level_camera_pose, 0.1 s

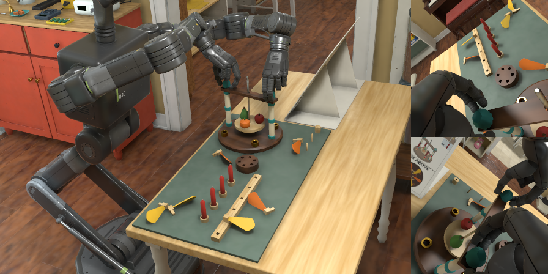R 10 760 1605, -1 100 0, 87 0 -49, 33, tips 15 22 124, 24 70 125, 6 70 126, -9 41 59, -22 41 52. L 149 761 1499, 0 100 1, 33 -1 94, 34, tips 16 -22 125, 24 -71 126, 7 -71 125, -10 -41 58, -22 -41 52. Base. Camera 955, -4 52 86, 100 8 0
R502690651499600500587500451033t500500500i500500500m500500500r500500500l500500500 L537690625500600501533499594034t500500500i500500500m500500500r500500500l500500500 B500500500

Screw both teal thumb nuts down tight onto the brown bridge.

R502690651499600500600501493037t500499500i500502500m500503500r499500506l501499505 L537690624500600501489499599038t500502500i500498500m500498500r500500505l501501505
